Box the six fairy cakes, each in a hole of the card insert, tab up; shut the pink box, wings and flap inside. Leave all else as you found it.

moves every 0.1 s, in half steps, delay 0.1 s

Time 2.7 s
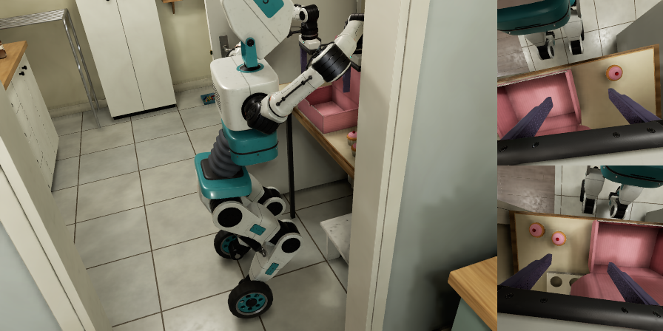C534 R582667597500600500477500597128e549605530 L550673667500600500477500597128e511617729

hold
R500496500 L500496500
R500486500e500486500 L500486500e500486500
R500472500e500470500 L500470500e500470500
R500458500e500460500 L500458500e500460500
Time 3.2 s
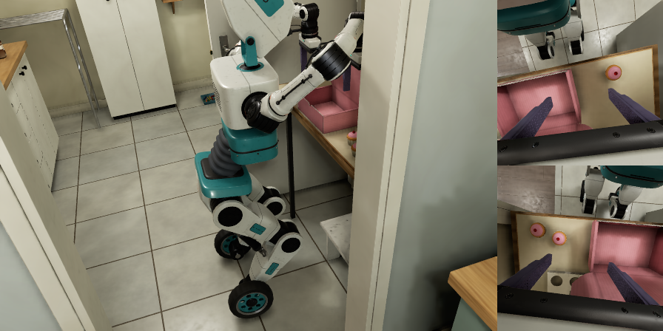C534 R582664597500600500477500597128e549604530 L550671667500600500477500597128e511616729

R500450500e499456503 L500450500e499456498
R500450500e499456503 L500452500e499456498
R500458500e500458500 L500458500e500458500
R500460500e500458500 L500458500e500458500
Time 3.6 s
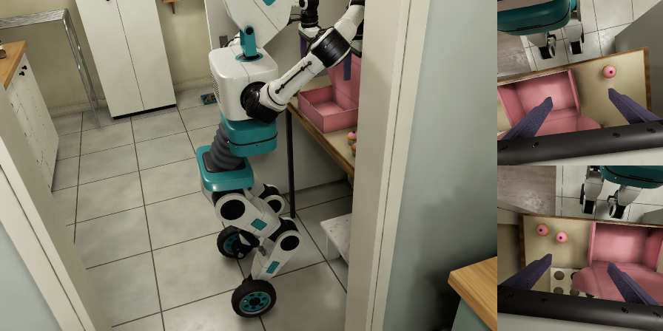C534 R582654597500600500477500597128e549594531 L550660667500600500477500597128e510607729

R500460500e500458500 L500460500e500460500
R500460500e500460500 L500462500e500460500
R500460500e500460500 L500460500e500460500
R500462500e500460500 L500460500e500460500
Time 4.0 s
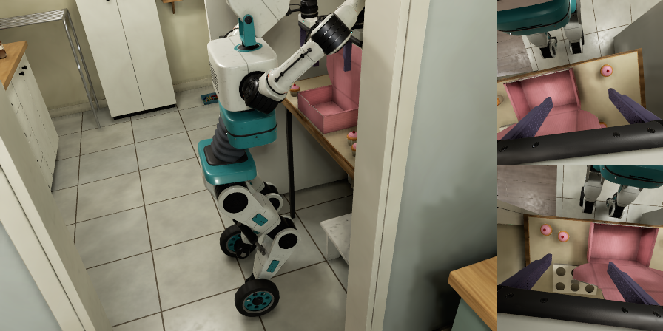C534 R582645597500600500477500597128e549585531 L550652667500600500477500597128e510598729

R500462500e500460500 L500462500e500460500
R500462500e502460499 L500462500e500460500
R500468500e504462499 L500468500e501462502
R500480500e503472497 L500482500e501474502
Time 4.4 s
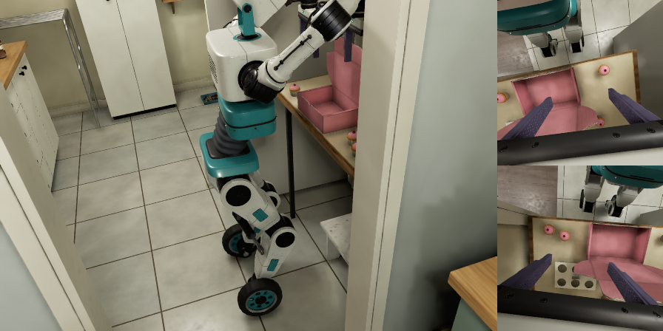C534 R582636597500600500477500597128e549576531 L550643667500600500477500597128e510589729

L500494500
hold
hold
hold
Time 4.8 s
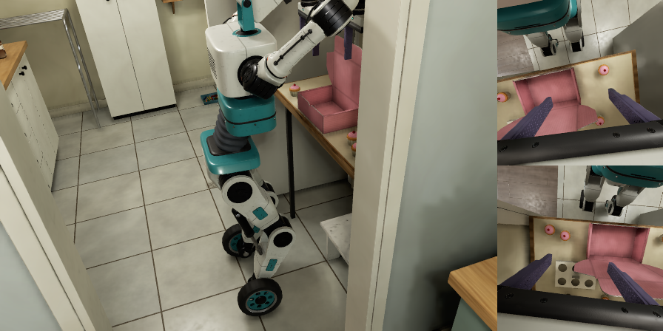C534 R582635597500600500477500597128e549573530 L550642667500600500477500597128e511585729

hold
B498500500
B488500499
B474500497
B460500496
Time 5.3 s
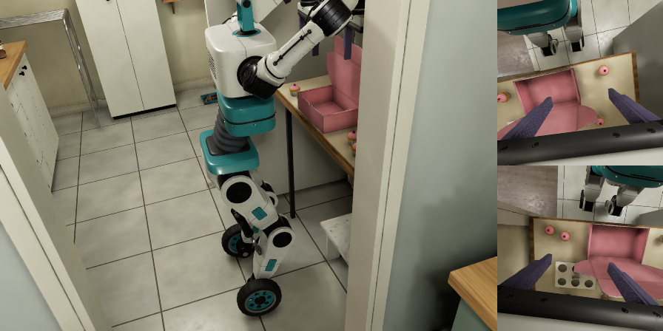C534 R581635597500600500477500597128e547573530 L549642666500600500477500597128e509585729

B449500495
B444500494
B443501494
R500500500 B448501495
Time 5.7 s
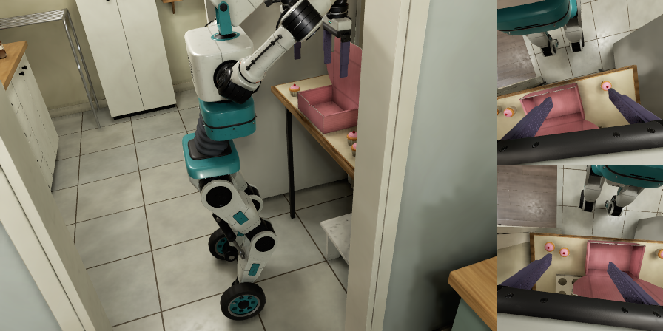C534 R560635590500600500478500598128e526573524 L529641660500600500478500598128e490585724

B456500496
B469500497
B483500498
B492500494
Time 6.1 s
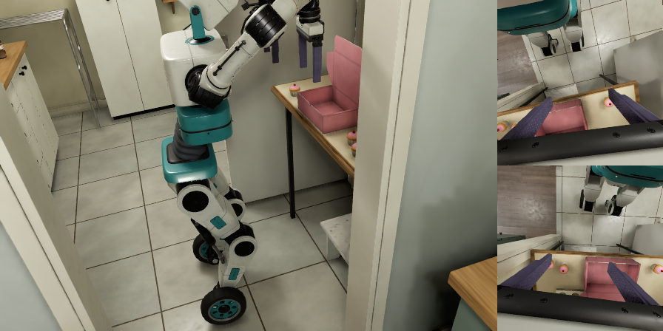C534 R540634585500600500480500598128e505573519 L510641655500600500480500598128e472585719

B487500481
B473501464
L494496496 B460502450
R492496497 B454502443
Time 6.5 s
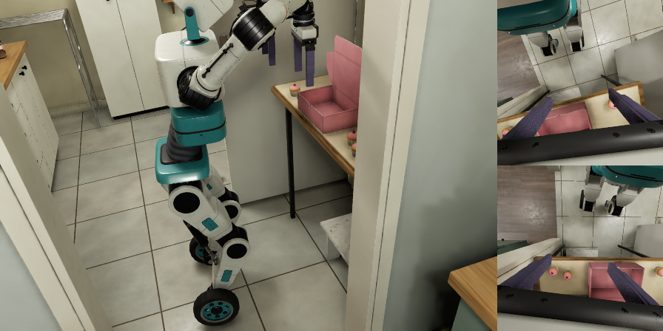C534 R533635578499600500485500599128e493573514 L507642650499600500485500599128e472585715

R497498499 B455502443
L502502499 B462502452
B474501468
L503502503 B489500487
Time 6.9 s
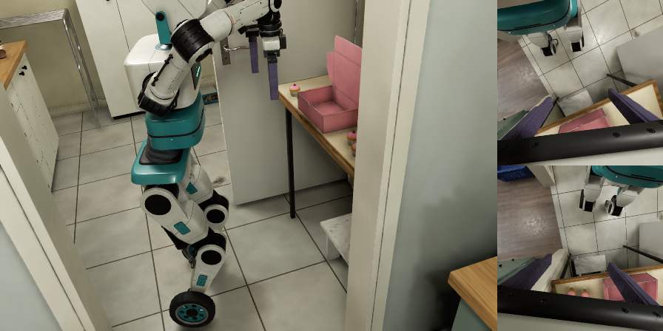C534 R507634558500600500502500600128e458573502 L493641633500600500502500600128e471585704

R506502504 L504502505
hold
hold
L497498499
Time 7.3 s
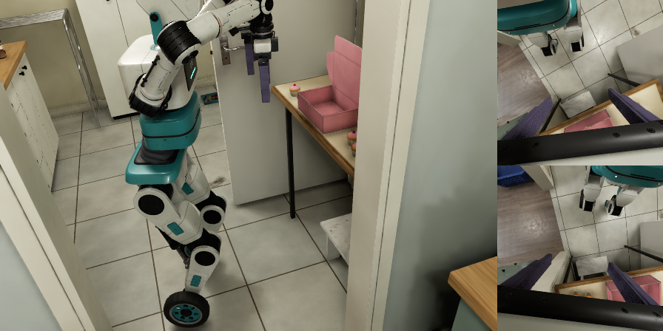C534 R504635557500600500504500600128e453573501 L492642632500600500504500600128e470585703

R499500498
hold
hold
hold
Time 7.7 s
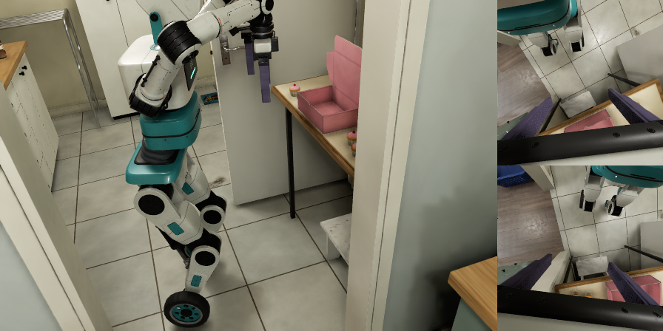C534 R503635557500600500504500600128e453573501 L492641632500600500504500600128e471585703

hold
R500500500500502500500
R499498498502504499500
R499496498506508498500
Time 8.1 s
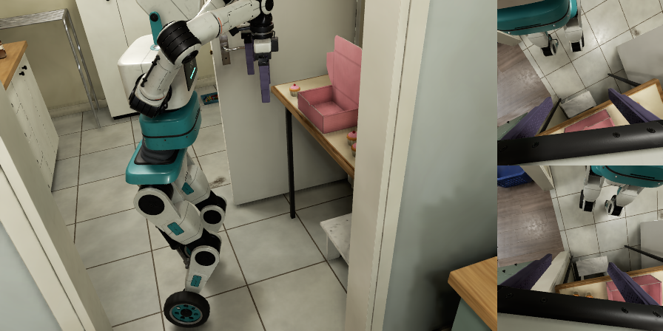C534 R503635557500600500505500600128e453573501 L492641632500600500504500600128e471585703

R499494496510514498500e480496488
R500492494513520499500
R500488494515524499500e470494484
R500488494518528497500e462494480
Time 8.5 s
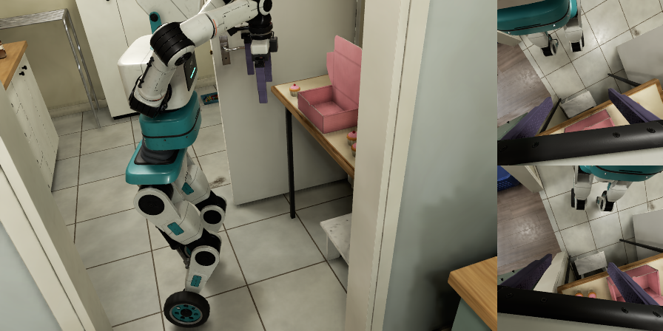C534 R503633556501600508517492598128e449573498 L492641632500600500504500600128e471585703

R500484494523534498500e458496475
R500480494527538498500e454500470
R500474496530542499500e449504468
R503470497536546499500e445508468
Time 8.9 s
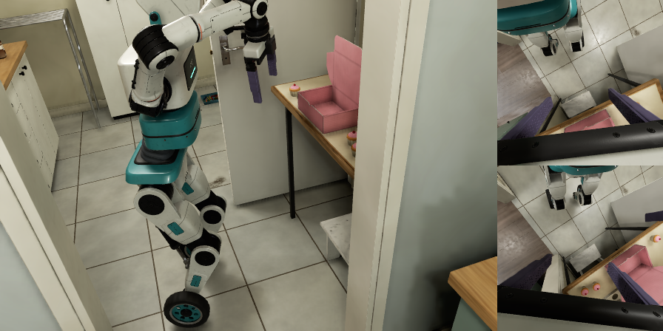C534 R503629554507596525542474587128e440572493 L492641632500600500504500600128e470585703

R506466498541548501500e441514465
R507458497546550504500e441520463
R511452496553552505500e439526463
R513444495559554509500e438534462
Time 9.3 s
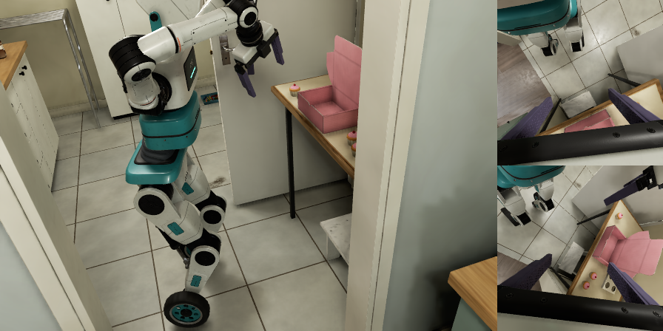C534 R505621554520584551570452552128e428575485 L492641632500600500504500600128e471585703

R515438494564552512500e440544461
R516432492570550516500e444550461
R517426487578548519500e450558464
R518422480582544524500e457566465
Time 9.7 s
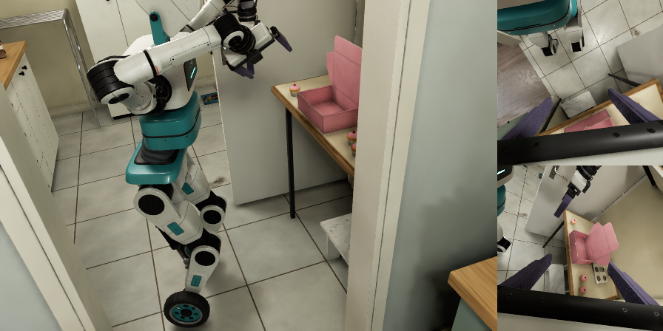C534 R508606552538553575586449492128e415584476 L492641632500600500504500600128e470585703

R520424475586538529500e468572467
R522426472589532532500e478576470
R523432470593526537500e487580473
R525442471596518543500
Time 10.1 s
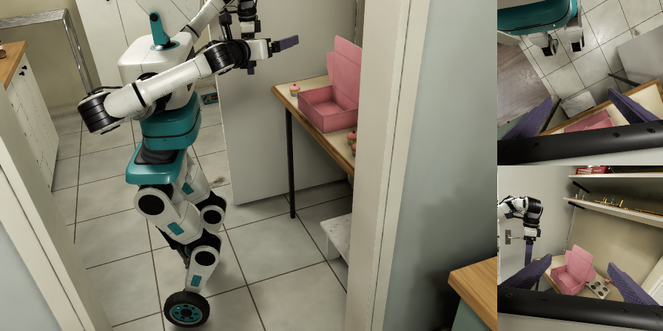C534 R513590546554510584584493446128e407599469 L492641632500600500504500600128e470585703

R529454474595508547500
R532466483594500550500e528580485
R538480492590496556500e538574488
R544494498585492560500
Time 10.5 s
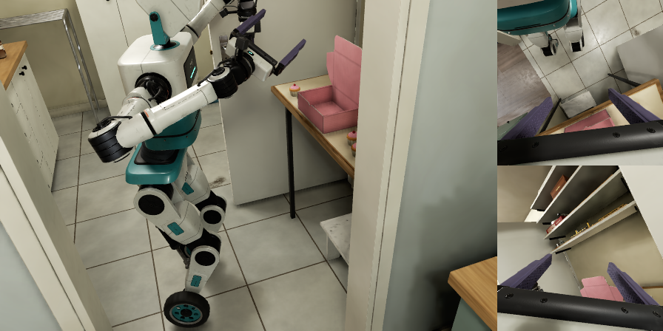C534 R519581542562474574570561463128e409617465 L492642632500600500504500600128e471585703

R553510499581492565500e546548497
R565528497577494571500e544532503 Le500496500
R569542495572498571500
R568558498570500576500
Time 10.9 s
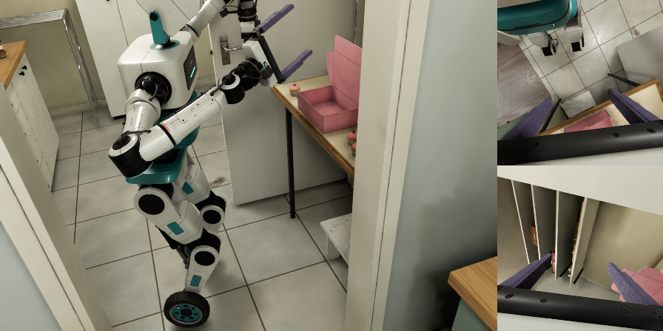C534 R532584541574469560529595514128e419627464 L492641632500600500504500600128e471585703

R562574504563502576500
R549584511558504572500e538502505
R537594518551508572500e536492505 Le499500498
R526594522546510570500e536486505
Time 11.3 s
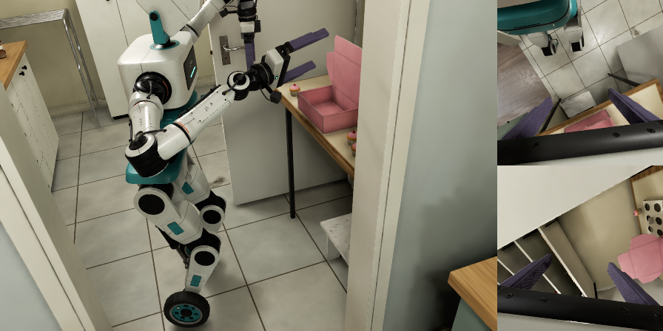C534 R544601543587491548477578558128e428629466 L492641632500600500504500600128e470585703

R512598525540512566500e535482508 Le499498498
R502600521532514563500e531478508 Le499498498
R493596515527518560500e529476508 Le499500498
R485590510524520557500e528474511
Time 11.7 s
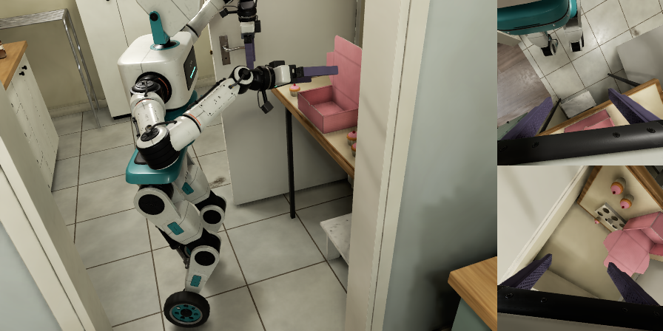C534 R546623548589523540454540579128e435625467 L492641632500600500504500600128e470585703

R478584504518522553500e525476510
R473578497513524546500e521474509
R469572492509524541500e520470512
R467562487506524538500e517472511
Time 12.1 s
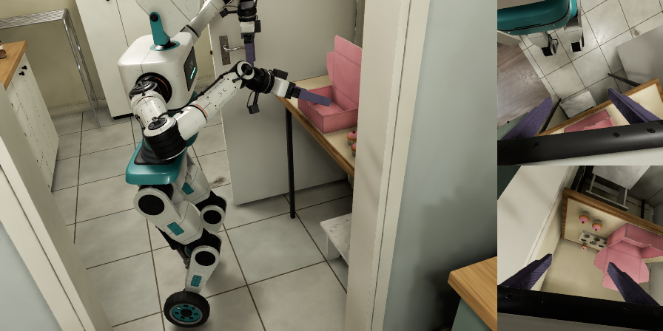C534 R541641548581551530459511591128e440620469 L492641632500600500504500600128e470585703

R466554485502524533500e517474511
R468546482500522528500e512476508
R471538481500520523500e507478506
R475530480499518520500e507482506
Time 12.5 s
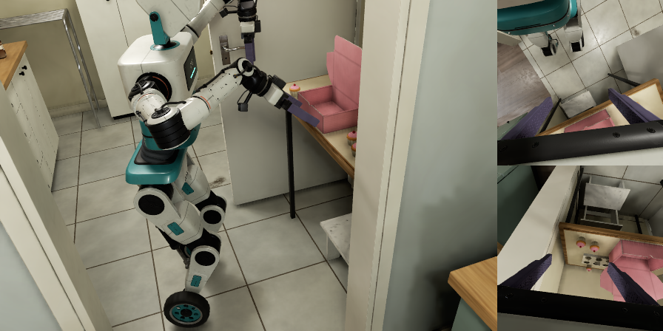C534 R534652545571568518474502597128e443614471 L492641632500600500504500600128e470585703

R478522483499516515500e507486508
R482516487499512513500e507488506
R488512490499508509500e501490502
R493508494500506504500
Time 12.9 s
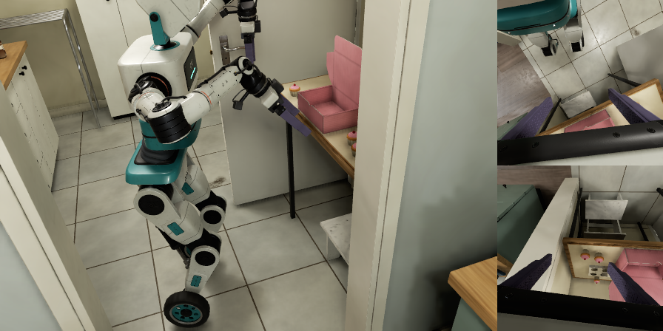C534 R529657541565576510485500599128e444611472 L492641632500600500504500600128e470585703

hold
R500500500
hold
hold
R486500520500500504500
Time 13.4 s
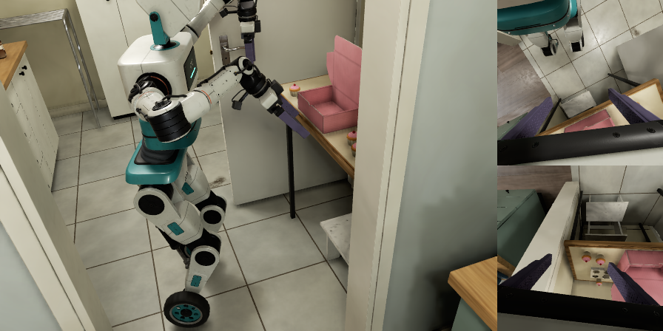C534 R529657541564576508487500599128e444610472 L492641632500600500504500600128e470585703

R472502545498500511500
R459502567498500516500
R450502581497500520500
R446502587496500523500e566452560
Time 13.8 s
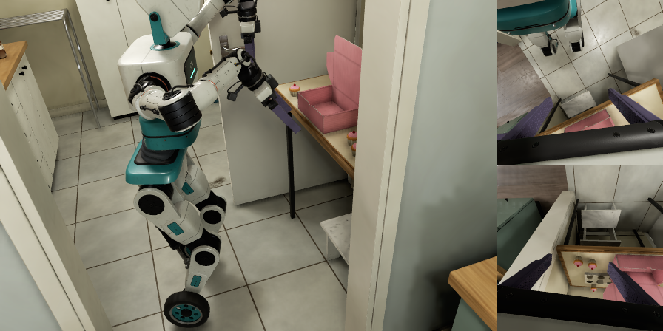C534 R522658552557582507487500599128e451606477 L492641632500600500504500600128e470585703

R447502585498498522500e557452566
R454502571498498518500
R466502551499500513500
R483500528501500508500
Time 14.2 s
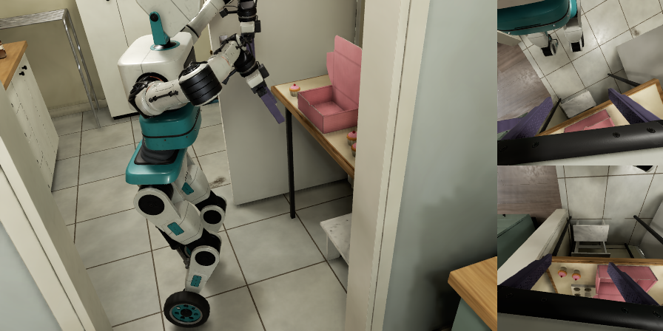C534 R511658568544590505487501599128e463596490 L492641632500600500504500600128e470585703

R495500508
hold
hold
B500500501
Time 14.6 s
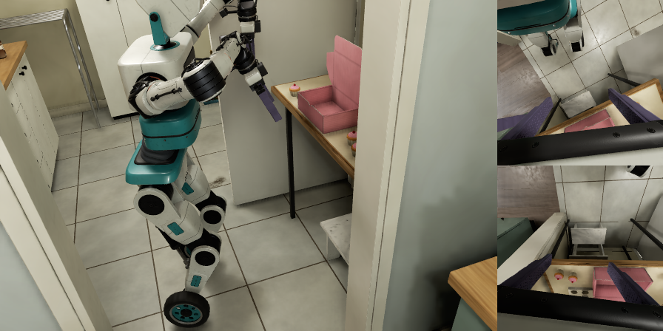C534 R509658570542591505487500599128e466595493 L492641632500600500504500600128e470585703

B498500511
B495500528
R499500503 L499500503 B491500542
B490500545
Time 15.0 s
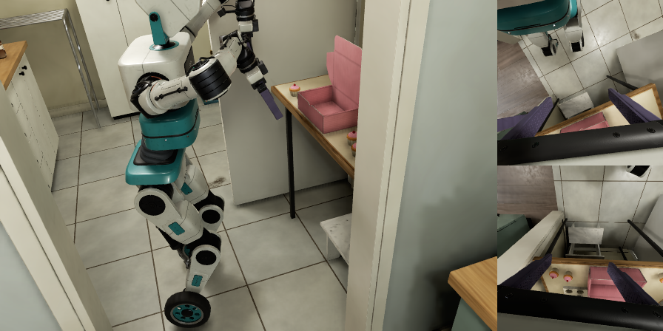C534 R510658576541591508481500598128e469595496 L489641637500600500499500600128e465585706

B493500536
B497499518
B501499508
B506500511
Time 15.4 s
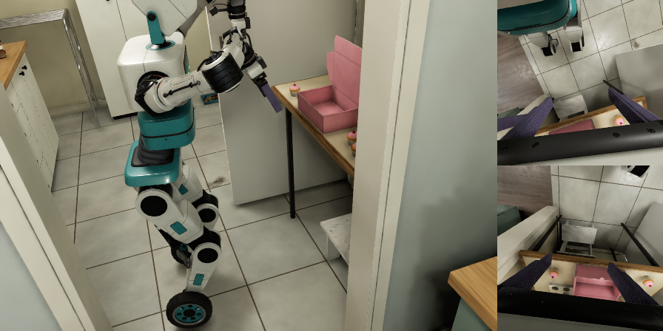C534 R509658586541591511473500596128e477595503 L482641645500600500490500599128e451585712

R500500500 L500500500 B511501523
B516501535
B520501545
R501500502 B524501554
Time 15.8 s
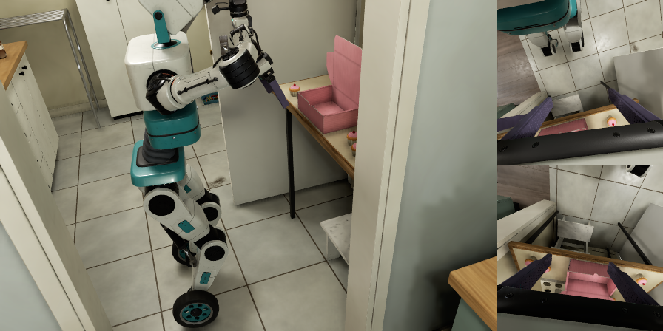C534 R515658596540591515465500594128e487595509 L484641652500600500482500598128e448585715

L501500502 B527501561
B529502568
B531502572
L498500501 B533502575
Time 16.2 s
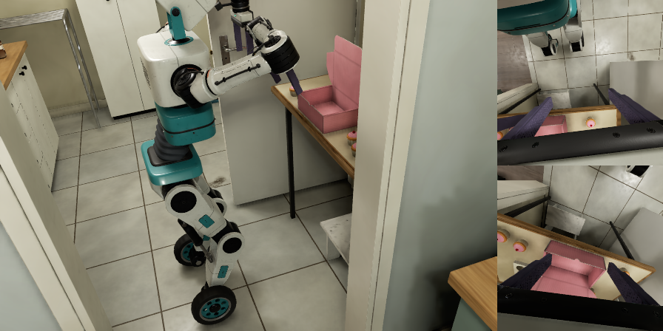C534 R526658621536591522447500585128e514595529 L485641670500600500463500593128e438585725

B534502577
R501500502 B534503578
B534503576
B532502573
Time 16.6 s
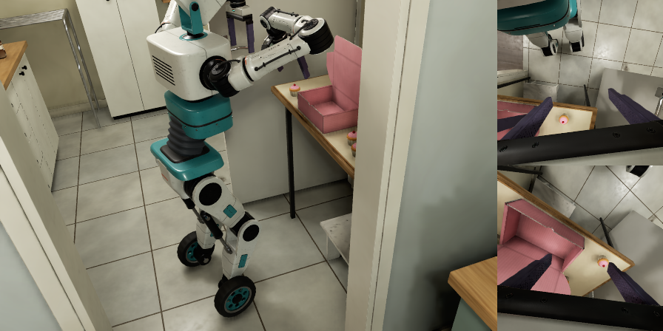C534 R533658654529591530429500570128e543595562 L481641691500600500442500581128e422585733

B530502568
R499500498 B527502562
B524501555
R499500498 B520501546
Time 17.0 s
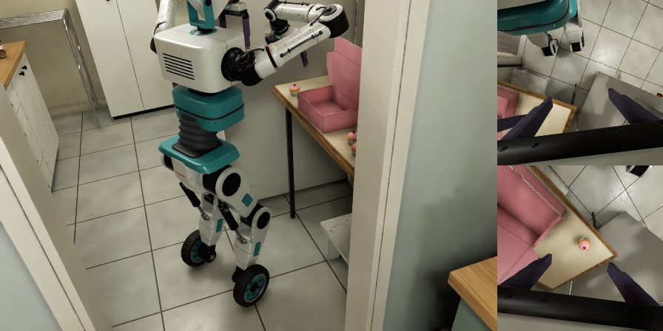C534 R532658683523591535416500554128e561595596 L474641709500600500427500568128e407585738

B516501536
B511500526
B506500516
R503500497 L501500497
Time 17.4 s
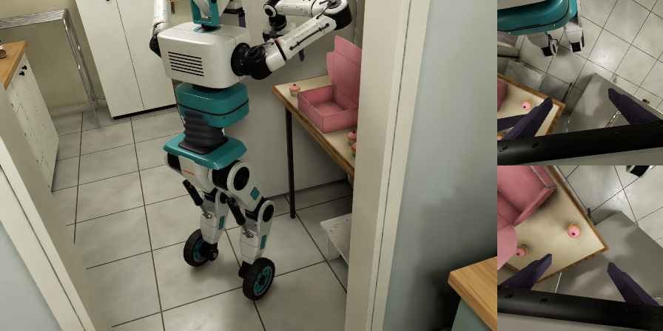C534 R530658697519591537411500545128e568595616 L469641717500600500420500560128e399585739

hold
L502500499
R500500500
hold
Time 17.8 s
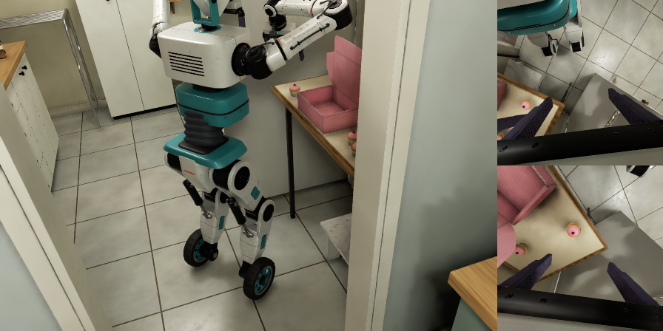C534 R530658697519591538411500545128e569595617 L469641717500600500420500560128e398585739

hold
R515496473500498500460 L500500500500500500460
R532492445500498500460 L500500500500500500460
R544486419500498500460 L501500497500500500460
R549480404500498500500
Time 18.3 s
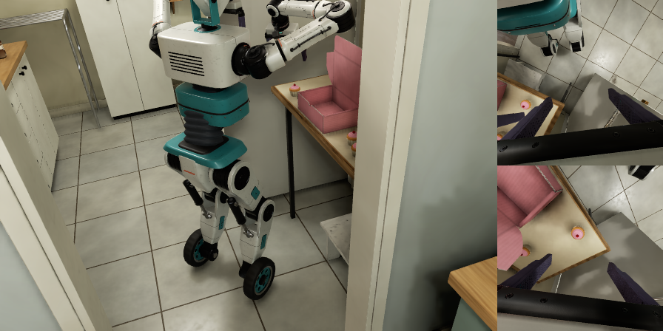C534 R533657691519591538410500544128e571597609 L469642717500600500420500560128e398585739

R551480399500498500460 L500500500500500500460
R553478398499498498460 L500498500500500500460
R552478396497500499460 L500500500500500500473
R552478396498500501500
